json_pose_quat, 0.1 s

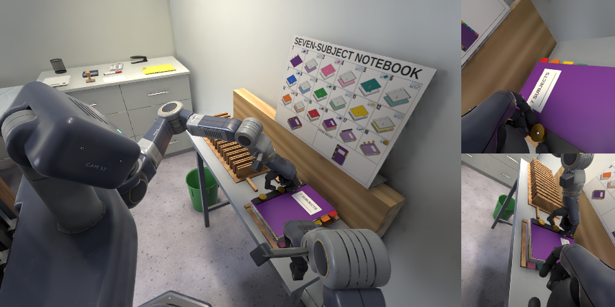R 368 -147 115, 0 0 -100, 46 89 0, 19, tips 17 24 106, 17 70 108, 6 44 74, -10 41 66, -21 39 60. L 525 75 44, 0 0 -100, -81 58 0, 18, tips 17 -24 106, 17 -70 108, 6 -44 73, -10 -40 63, -21 -38 58. Base. Camera 133 -320 594, 37 71 -60, 88 -47 -1
{"right": {"position": [0.368, -0.147, 0.115], "rotation": [0.002, 0.237, 0.972, -0.001], "gripper": 0.019, "thumb": [0.017, 0.024, 0.106], "index": [0.017, 0.070, 0.108], "middle": [0.006, 0.044, 0.074], "ring": [-0.010, 0.041, 0.066], "little": [-0.021, 0.039, 0.060]}, "left": {"position": [0.525, 0.075, 0.044], "rotation": [0.000, -0.457, 0.889, 0.002], "gripper": 0.018, "thumb": [0.017, -0.024, 0.106], "index": [0.017, -0.070, 0.108], "middle": [0.006, -0.044, 0.073], "ring": [-0.010, -0.040, 0.063], "little": [-0.021, -0.038, 0.058]}, "base": [0.000, 0.000, 0.000]}

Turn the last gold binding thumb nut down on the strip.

{"right": {"gripper": 0.018, "index": [0.017, 0.071, 0.108]}, "left": {"position": [0.524, 0.074, 0.044], "rotation": [0.000, -0.620, 0.785, 0.002], "thumb": [0.017, -0.023, 0.106], "ring": [-0.010, -0.040, 0.065], "little": [-0.021, -0.039, 0.058]}}
